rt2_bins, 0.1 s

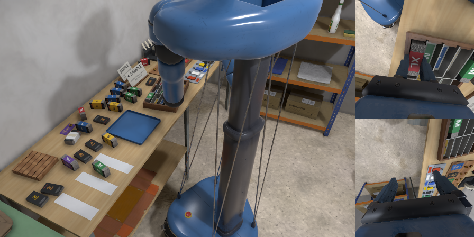R 396 -331 217, 30 -11 -95, 78 60 18, 94. L 467 -70 62, 0 0 -100, 82 58 0, 31. Base. Camera -653 747 1040, 62 -46 -63, -62 -78 -3

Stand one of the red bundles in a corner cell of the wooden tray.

0 128 128 128 128 128 128 0 128 128 128 128 128 128 130 128 128 128
